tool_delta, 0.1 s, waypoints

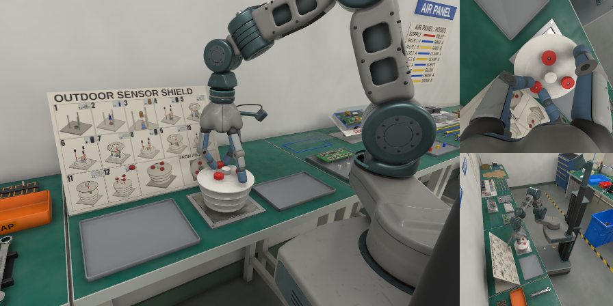R -12 300 636, 0 100 0, -81 0 -59, 15, tips 0 -18 156, 97 0 156, 0 16 157, -98 0 156. Base. Camera 411, 2 40 92, 100 -5 0

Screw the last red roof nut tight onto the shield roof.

R499499500500500503486t500533476i500500500m500453457r500500500 B500500501
